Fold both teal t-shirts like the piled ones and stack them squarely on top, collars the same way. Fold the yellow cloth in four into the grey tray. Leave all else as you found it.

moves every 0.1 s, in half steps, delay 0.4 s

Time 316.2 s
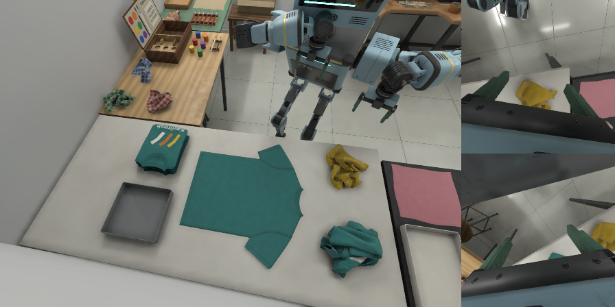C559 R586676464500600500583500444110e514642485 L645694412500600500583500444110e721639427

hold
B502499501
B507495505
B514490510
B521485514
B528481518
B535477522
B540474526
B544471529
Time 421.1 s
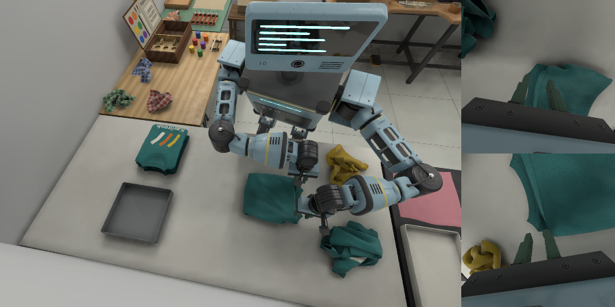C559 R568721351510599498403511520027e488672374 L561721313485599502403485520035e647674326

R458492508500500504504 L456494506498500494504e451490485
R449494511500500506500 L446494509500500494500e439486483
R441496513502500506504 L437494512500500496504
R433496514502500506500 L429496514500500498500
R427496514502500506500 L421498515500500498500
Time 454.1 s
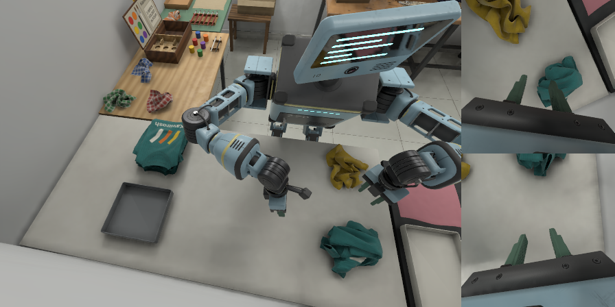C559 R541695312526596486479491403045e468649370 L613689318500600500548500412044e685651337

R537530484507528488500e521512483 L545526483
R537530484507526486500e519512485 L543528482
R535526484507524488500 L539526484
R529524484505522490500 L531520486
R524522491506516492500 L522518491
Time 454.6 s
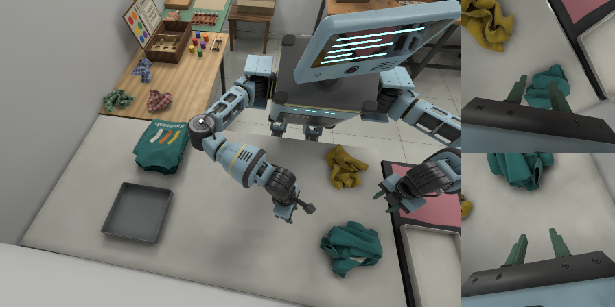C559 R551702308533593485453502412045e472654366 L627695313500600500548500412044e696656343

R516514493504510494500 L514512493
R508506496502506496500 L508506496
hold
hold
hold
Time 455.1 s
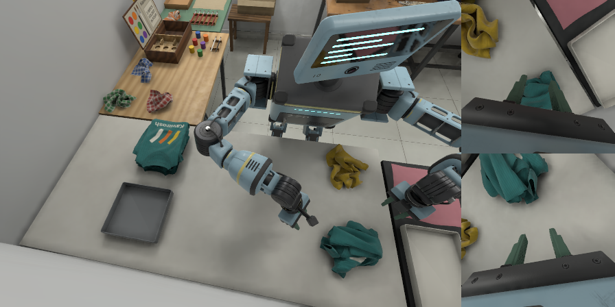C559 R559709304539591484438513423045e477658362 L635701309500600501548501412044e701659347

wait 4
R498500500
hold
hold
hold
R502500496498492498500 L498504498498492502500
R506500492494484496497 L496508494496482504504
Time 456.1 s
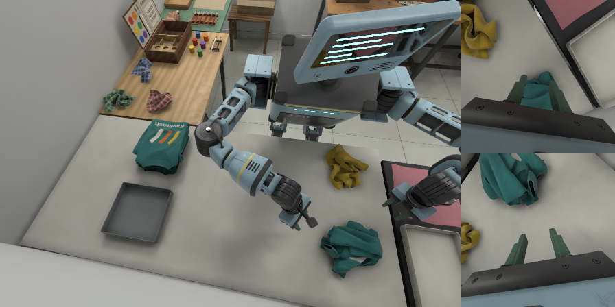C559 R559709304540590483437514424045e477658362 L636702309500600500548500412044e702659348

R509500487492476494500 L495514490494472506500
R511500481488470495500 L495518486492466508500e511502509
R513500479488470493500 L495520486494466508500
R515500479487472491500 L495520486494468508504
R517500479487474491500 L495524486494470508500
R517502481488478493500 L495526488496472508500
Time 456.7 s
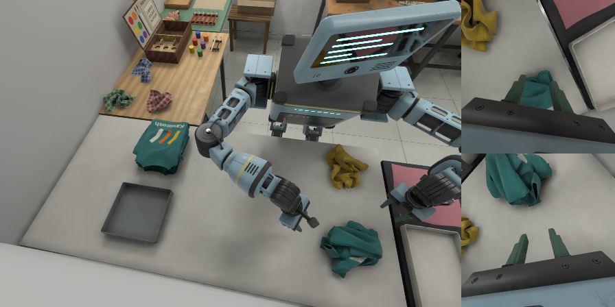C559 R560709302544589485446512417042e478660362 L635704308497600498558500419048e703660348

R519500481490482493500 L497526488498476506500
R519500479491484490500 L497526488498480506500
R521500479491488490500 L497526488498486506500
R521502479493490490500 L497528488498490504500
R523500479495494490500 L497530488498494502500
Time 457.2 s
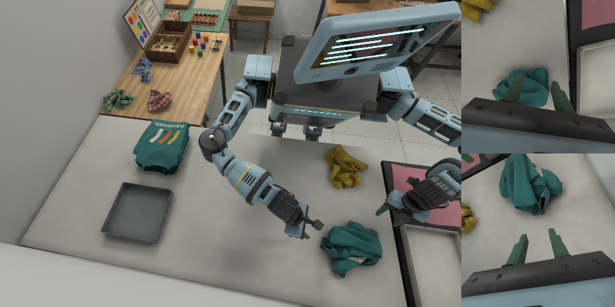C559 R564709297554583487469505405042e481666360 L634710304492599491580501439052e704662350

R523504477495498490500 L497532488
R525510475495500490500 L497532490500498500500
R527518474497500490500 L497534490
R531526478499500490500 L497536490
R533528480500500492500 L499538490
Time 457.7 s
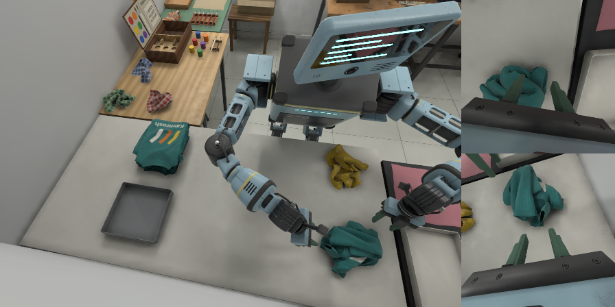C559 R570710291562577488480501402042e486671357 L633717301489599488587504450052e704666350

R531528486 L500536492e498504498
R531526490 L500534494e498502498
R528526492 L498528496e496510498
R524524495 L498524498e498514500
R518516497 L500518498e500504500
